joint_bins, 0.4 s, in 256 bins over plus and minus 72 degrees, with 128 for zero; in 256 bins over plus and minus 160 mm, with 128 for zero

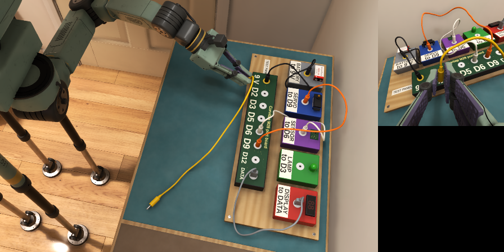R joints -96 82 65 127 103 60 -13, 721 185 974, 83 -14 -53, -26 -95 -16, 11. Torso joints 568. Base. Camera 712 -429 1786, -11 47 -88, 98 21 -1

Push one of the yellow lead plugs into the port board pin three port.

134 111 139 129 156 116 110 1 129 128 128 128
